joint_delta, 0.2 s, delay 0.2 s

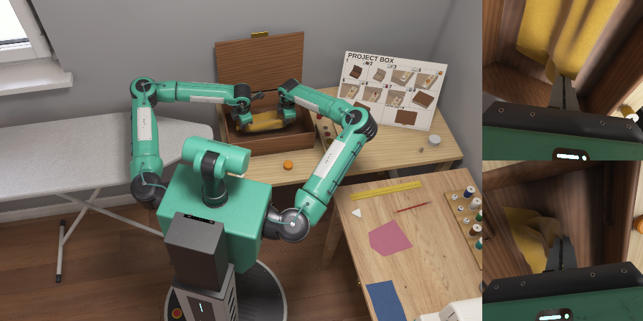R joints 114 22 -122 89 -69 65 -58, 655 -102 902, 9 3 -100, -90 -42 -9, 3. L joints 102 26 -100 101 -87 84 -157, 579 69 906, 9 4 -99, -77 -63 -10, 2. Torso joints 527. Base. Camera -626 -315 2430, 55 18 -82, 28 -96 -3

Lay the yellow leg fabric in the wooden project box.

R482516477546489493521497 L458493494527498475490498 B500500500
